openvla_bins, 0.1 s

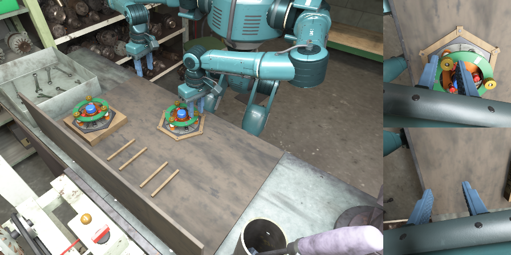R -182 -226 944, 0 70 72, -55 60 -58, 50. L 15 -57 859, 1 71 71, -81 42 -41, 31. Base. Camera 650, 0 -70 -71

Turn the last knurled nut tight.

128 128 128 128 128 128 115 128 128 128 128 99 99 71 128 128 128
